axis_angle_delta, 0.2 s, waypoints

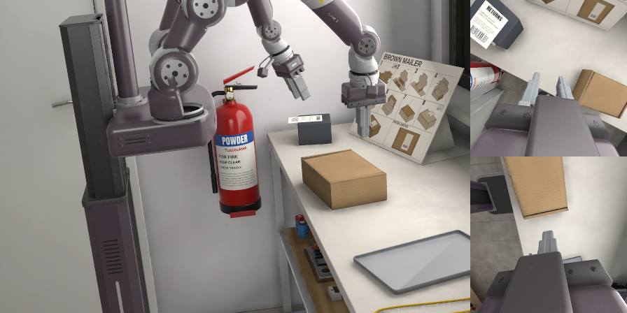R 499 -151 206, -1 14 -99, 100 9 0, 0. L 435 275 215, 38 7 -92, 32 -95 6, 36. Base. Camera 56 -1713 676, 8 95 -30, 99 -11 -10

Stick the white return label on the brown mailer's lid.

right position: 0.0 0.1 0.0; rotation: -0.28 0.96 -0.02 0.1
left position: 1.4 5.2 -1.8; rotation: -0.21 -0.56 0.80 15.4
base: 0.0 0.0 0.0
